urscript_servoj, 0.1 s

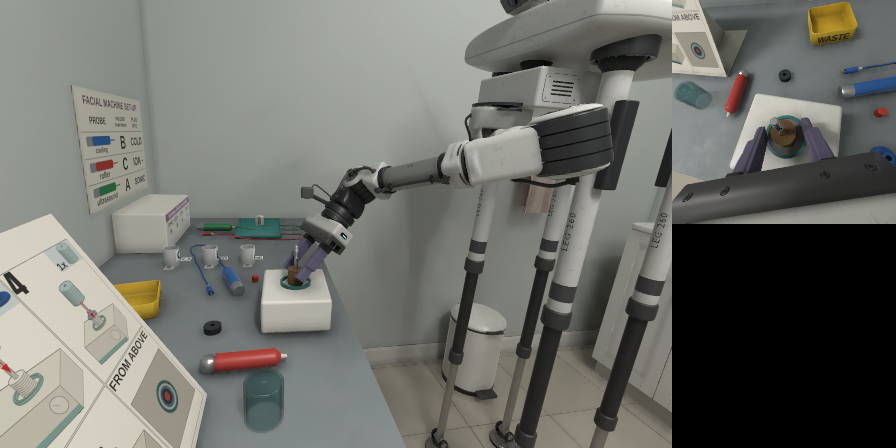R joints -72 96 107 132 142 72 -95, 723 100 99, 63 23 -74, 35 -94 0, 47. Torso joints 667. Base. Camera 791 715 367, -22 -94 -26, -98 21 5
servoj([-1.2551, 1.6686, 1.8744, 2.3088, 2.4783, 1.2505, -1.6604])
rq_move(146)
set_torso([0.667])
set_base([0.000, 0.000, 0.0000])

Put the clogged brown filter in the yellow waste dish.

rq_move(227)
